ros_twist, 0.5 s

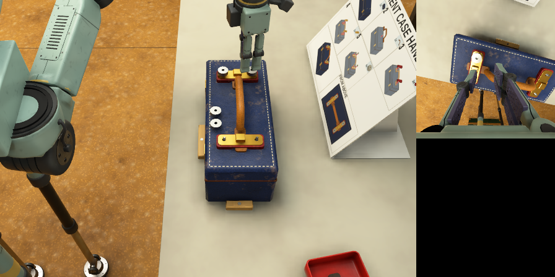R 659 189 1016, 0 0 -100, 16 -99 0, 33. Base. Camera 521 -524 1639, 4 62 -78, 100 -8 -1

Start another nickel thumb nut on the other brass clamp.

twist: {linear: {x: -0.092, y: -0.135, z: 0.005}, angular: {x: -0.01, y: 0.00, z: 1.47}}
gripper: {position: 0.033}
cmd_vel: {linear: {x: 0.000, y: 0.000}, angular: {z: 0.000}}
